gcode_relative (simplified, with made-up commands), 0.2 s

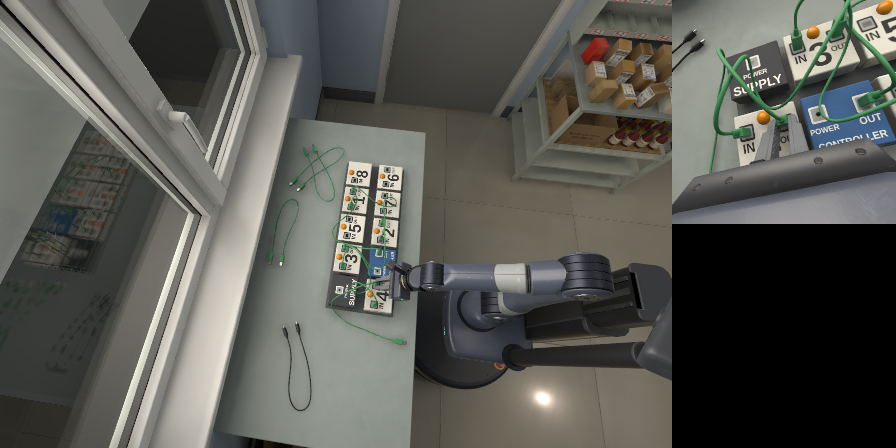R 453 -3 841, 58 0 -82, 0 -100 0, 15. Base. Camera 559 245 1935, 5 -38 -93, -99 -13 -1

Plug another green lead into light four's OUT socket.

G91 G1 X0.6 Y-0.1 Z-5.5 A0.0 B0.0 C0.0 S0.0
